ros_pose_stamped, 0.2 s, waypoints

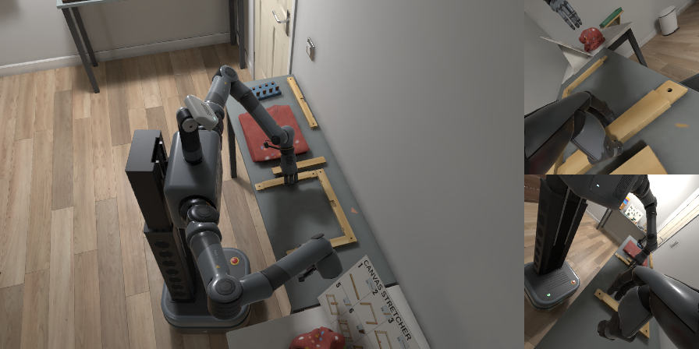R 436 -251 194, 0 0 -100, -32 95 0, 48, tips 16 15 123, 26 79 125, 6 79 125, -16 80 121. L 398 256 19, 0 1 -100, -26 97 1, 30, tips 17 -23 123, 26 -69 125, 6 -69 124, -14 -68 121. Base. Camera 260 -904 1575, 1 61 -79, 100 0 2
right_pose: {position: {x: 0.4360, y: -0.2506, z: 0.1943}, orientation: {x: 0.164, y: -0.986, z: -0.002, w: 0.000}}
right_gripper: {position: 0.0479}
right_thumb: {thumb_x: 0.0164, thumb_y: 0.0147, thumb_z: 0.1234}
right_index: {index_x: 0.0264, index_y: 0.0789, index_z: 0.1252}
right_middle: {middle_x: 0.0056, middle_y: 0.0793, middle_z: 0.1250}
right_ring: {ring_x: -0.0155, ring_y: 0.0796, ring_z: 0.1213}
left_pose: {position: {x: 0.3975, y: 0.2563, z: 0.0186}, orientation: {x: -0.129, y: 0.992, z: 0.006, w: 0.002}}
left_gripper: {position: 0.0295}
left_thumb: {thumb_x: 0.0168, thumb_y: -0.0228, thumb_z: 0.1234}
left_index: {index_x: 0.0255, index_y: -0.0688, index_z: 0.1247}
left_middle: {middle_x: 0.0056, middle_y: -0.0688, middle_z: 0.1240}
left_ring: {ring_x: -0.0145, ring_y: -0.0683, ring_z: 0.1207}
base: {forward: 0.0000, left: 0.0000, turn_left: 0.000}

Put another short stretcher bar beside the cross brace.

right_pose: {position: {x: 0.4368, y: -0.2506, z: 0.1938}, orientation: {x: 0.164, y: -0.986, z: -0.002, w: 0.001}}
right_gripper: {position: 0.0476}
right_index: {index_x: 0.0268, index_y: 0.0794, index_z: 0.1251}
right_middle: {middle_x: 0.0056, middle_y: 0.0786, middle_z: 0.1249}
right_ring: {ring_x: -0.0158, ring_y: 0.0798, ring_z: 0.1213}
left_pose: {position: {x: 0.4070, y: 0.2574, z: 0.0175}, orientation: {x: -0.129, y: 0.992, z: 0.007, w: 0.003}}
left_gripper: {position: 0.0149}
left_thumb: {thumb_x: 0.0222, thumb_y: -0.0639, thumb_z: 0.1064}
left_index: {index_x: 0.0235, index_y: -0.0448, index_z: 0.1165}
left_middle: {middle_x: 0.0056, middle_y: -0.0571, middle_z: 0.1200}
left_ring: {ring_x: -0.0144, ring_y: -0.0617, ring_z: 0.1195}
